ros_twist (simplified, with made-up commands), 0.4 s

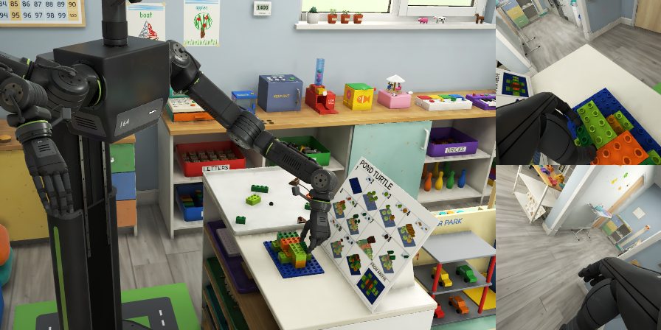R 278 -442 421, -1 0 -100, 92 -39 -1, 81, tips 13 -10 103, 18 89 104, 3 90 105, -11 90 102, -24 88 86. L 546 223 57, -38 3 -93, -65 70 29, 22, tips 14 -16 104, 13 -62 105, 5 -38 53, -9 -36 47, -18 -35 43. Base. Camera 1013 -1094 910, -42 82 -40, 88 47 5

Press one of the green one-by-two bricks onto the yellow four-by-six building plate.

right_twist: {linear: {x: 0.000, y: 0.000, z: 0.000}, angular: {x: 0.00, y: 0.00, z: 0.00}}
right_gripper: {position: 0.081}
right_thumb: {thumb_x: 0.000, thumb_y: 0.000, thumb_z: 0.000}
right_index: {index_x: 0.000, index_y: 0.000, index_z: 0.000}
right_middle: {middle_x: 0.000, middle_y: 0.000, middle_z: 0.000}
right_ring: {ring_x: 0.000, ring_y: 0.000, ring_z: 0.000}
right_little: {little_x: 0.000, little_y: 0.000, little_z: 0.000}
left_twist: {linear: {x: 0.005, y: -0.003, z: 0.027}, angular: {x: 0.00, y: -0.14, z: -0.01}}
left_gripper: {position: 0.023}
left_thumb: {thumb_x: 0.000, thumb_y: 0.000, thumb_z: 0.000}
left_index: {index_x: 0.000, index_y: 0.000, index_z: 0.000}
left_middle: {middle_x: 0.000, middle_y: 0.001, middle_z: 0.004}
left_ring: {ring_x: 0.001, ring_y: -0.001, ring_z: 0.003}
left_little: {little_x: 0.000, little_y: 0.000, little_z: 0.000}
cmd_vel: {linear: {x: 0.000, y: 0.000}, angular: {z: 0.000}}
